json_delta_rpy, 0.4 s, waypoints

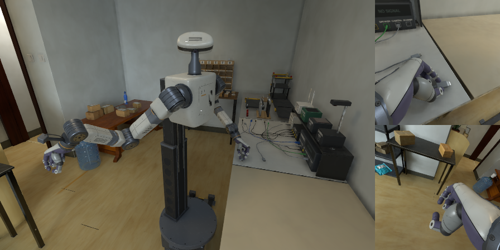R -190 -692 243, 4 -33 -94, -99 -13 0, 11, tips 17 28 106, 17 66 108, 7 43 74, -10 40 66, -21 39 59. L 301 219 18, 15 -60 -79, -97 -25 0, 3, tips 14 -34 124, 16 -59 125, 6 -44 68, -10 -40 60, -21 -40 54. Base. Camera 637 -883 719, -54 75 -39, 81 58 -1

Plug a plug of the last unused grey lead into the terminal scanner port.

{"right": {"position": {"x": -0.1, "y": -0.1, "z": 0.0}, "rotation": {"roll": 0.0, "pitch": 0.1, "yaw": -0.2}, "thumb": {"thumb_x": 0.1, "thumb_y": -0.4, "thumb_z": 0.1}, "index": {"index_x": 0.3, "index_y": 0.5, "index_z": 0.2}, "middle": {"middle_x": 0.0, "middle_y": 0.1, "middle_z": 0.2}, "ring": {"ring_x": 0.0, "ring_y": 0.1, "ring_z": -0.5}, "little": {"little_x": 0.4, "little_y": 0.0, "little_z": -0.1}}, "left": {"position": {"x": -0.4, "y": -0.1, "z": 23.0}, "grip": 0.00, "thumb": {"thumb_x": 5.5, "thumb_y": -29.2, "thumb_z": -12.4}, "index": {"index_x": 5.0, "index_y": 27.0, "index_z": -13.0}, "middle": {"middle_x": 0.1, "middle_y": -0.1, "middle_z": -4.4}, "ring": {"ring_x": 0.0, "ring_y": -1.0, "ring_z": -3.0}, "little": {"little_x": -0.1, "little_y": -1.3, "little_z": -3.1}}, "base": {"forward": -0.1, "left": 0.2, "turn_left": 0.0}}
